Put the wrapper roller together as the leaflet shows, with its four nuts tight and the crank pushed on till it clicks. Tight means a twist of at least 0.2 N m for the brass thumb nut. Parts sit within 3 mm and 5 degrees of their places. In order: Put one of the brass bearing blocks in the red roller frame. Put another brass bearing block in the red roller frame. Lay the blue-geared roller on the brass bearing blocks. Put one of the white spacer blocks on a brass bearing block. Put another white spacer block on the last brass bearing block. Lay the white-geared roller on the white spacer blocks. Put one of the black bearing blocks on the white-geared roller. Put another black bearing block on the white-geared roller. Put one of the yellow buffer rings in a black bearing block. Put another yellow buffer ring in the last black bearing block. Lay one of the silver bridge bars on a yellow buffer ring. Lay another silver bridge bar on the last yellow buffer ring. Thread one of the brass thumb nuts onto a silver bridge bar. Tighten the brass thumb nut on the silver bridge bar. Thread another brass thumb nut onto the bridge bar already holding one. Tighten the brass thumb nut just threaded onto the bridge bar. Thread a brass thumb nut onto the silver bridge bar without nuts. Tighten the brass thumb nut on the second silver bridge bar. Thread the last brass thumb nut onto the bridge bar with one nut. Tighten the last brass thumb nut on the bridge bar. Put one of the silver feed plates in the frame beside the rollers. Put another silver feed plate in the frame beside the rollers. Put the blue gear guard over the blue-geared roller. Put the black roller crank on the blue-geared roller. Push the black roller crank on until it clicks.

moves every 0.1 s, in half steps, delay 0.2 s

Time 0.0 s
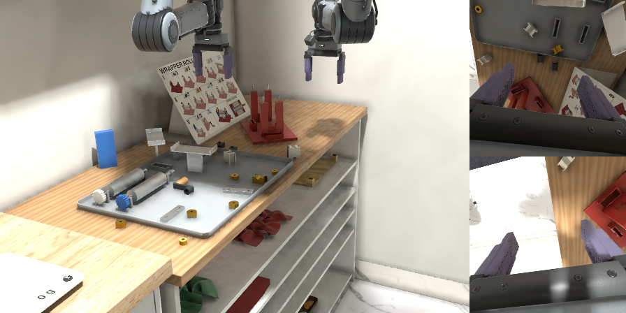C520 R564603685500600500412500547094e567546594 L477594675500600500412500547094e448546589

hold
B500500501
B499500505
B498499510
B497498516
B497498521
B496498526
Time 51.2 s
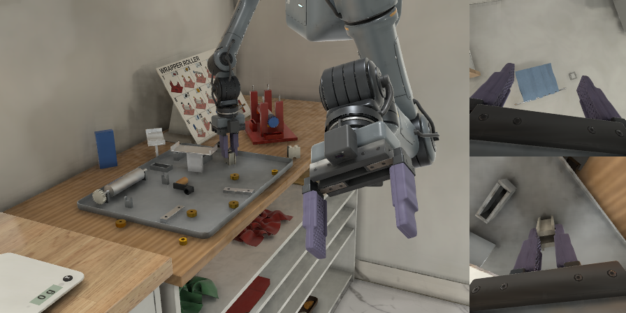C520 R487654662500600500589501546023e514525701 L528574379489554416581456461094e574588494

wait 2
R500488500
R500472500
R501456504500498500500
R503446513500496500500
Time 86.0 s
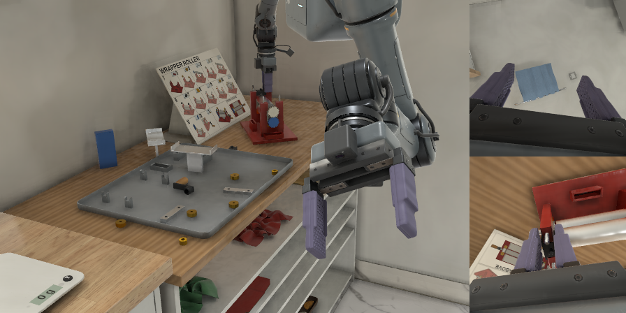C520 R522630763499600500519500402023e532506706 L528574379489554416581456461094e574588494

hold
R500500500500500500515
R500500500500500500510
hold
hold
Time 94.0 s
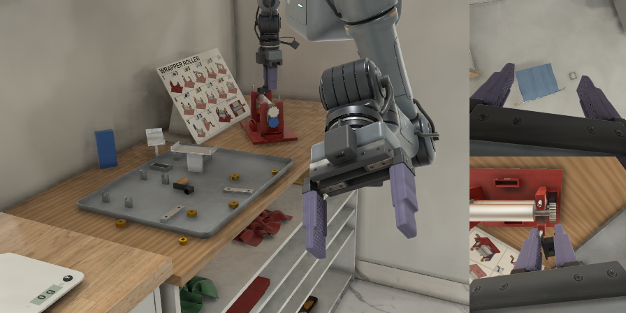C520 R526615719500600500530500405023e550476698 L528574379489554416581456461094e574588494

R516536510500514500500e500530510
R507536506
R502530502
R502516500
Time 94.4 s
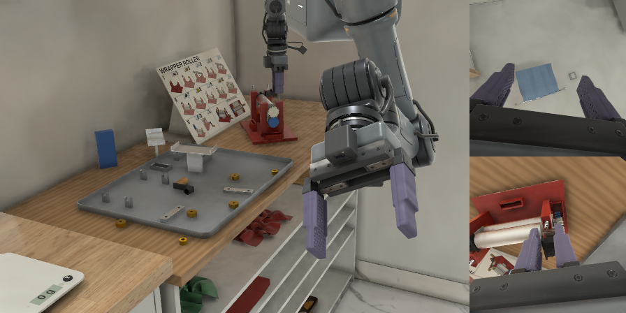C520 R530622722500600500518500402023e549481700 L528574379489554416581456461094e574588494

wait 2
R498500500
hold
R500500500
R500502500
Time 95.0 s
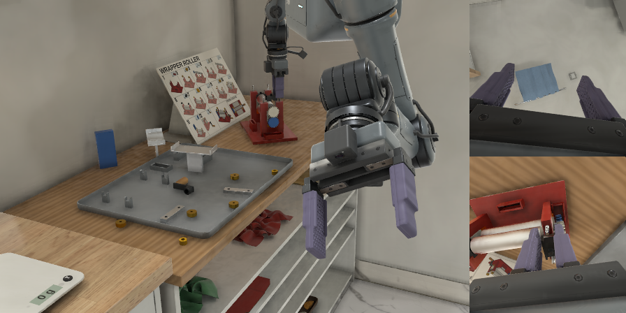C520 R530624721501600500519500402023e549483701 L528574379489554416581456461094e574588494

R502506500500502500500
R502510500
R500512500
R500518500
R500524500
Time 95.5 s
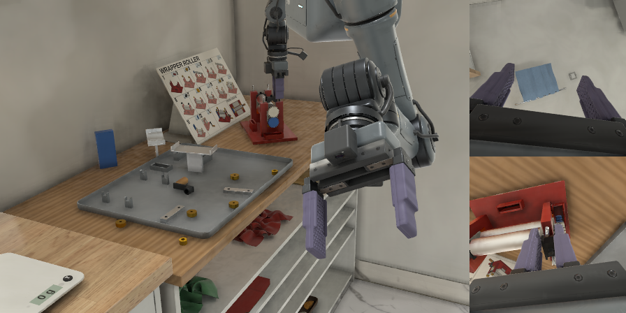C520 R530625721501600500518500402023e548485702 L529574379489554416581456461094e574588494

R500526500
R500520500
R500510500
hold
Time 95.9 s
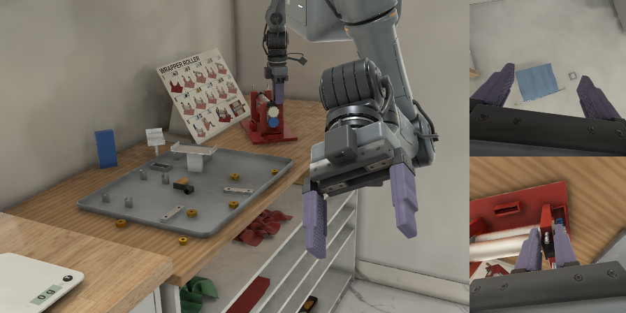C520 R530630721501600500518500402023e545489703 L528574379489554416581456461094e574588494

R500500500
hold
hold
R500500500500500500515
R500500500500500500510
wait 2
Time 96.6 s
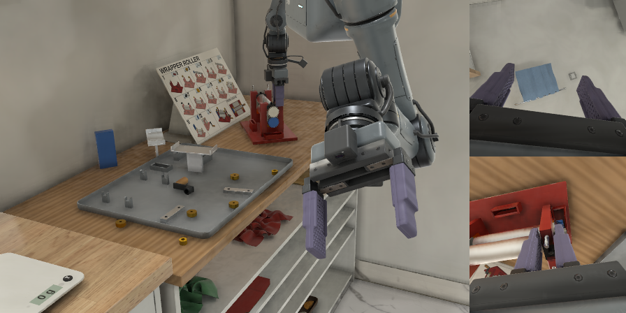C520 R530631721501600500518500402023e545489703 L528574379489554416581456461094e574588494

hold
hold
hold
hold
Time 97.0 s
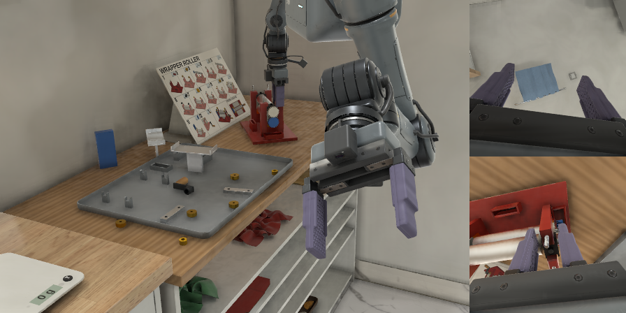C520 R530631721501600500518500402033e545489703 L528574379489554416581456461094e574588494

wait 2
R500486500
R500470500
R498452500
R497444493
R493454476498498500500
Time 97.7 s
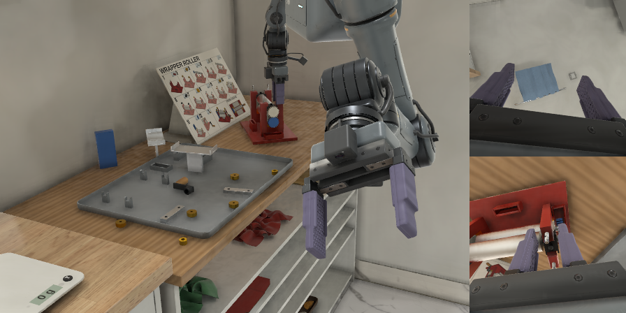C520 R530626721501600500518500402033e548484701 L529574379489554416581456461094e574588494

R485472456498496500500
R473490431500494500500
R465504411500492500503
R463512401500492500500e494514507
